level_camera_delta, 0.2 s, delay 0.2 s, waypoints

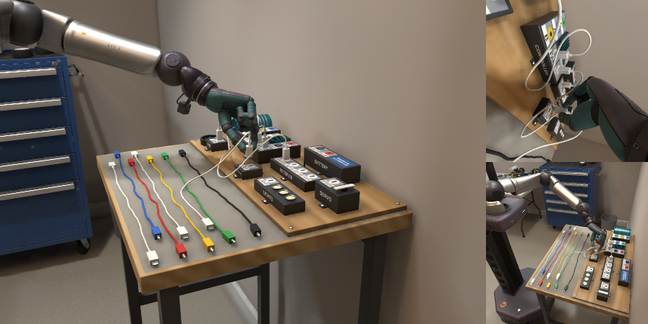R 5 298 927, 29 68 -68, 92 0 39, 2, tips 15 35 124, 16 59 126, 7 45 63, -10 43 56, -22 42 51. Base. Camera 1190, -1 34 94, 100 2 0

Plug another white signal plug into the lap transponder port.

R502509496501500500498t500512496i502488496m500500500r500500500l501499501 B500500500
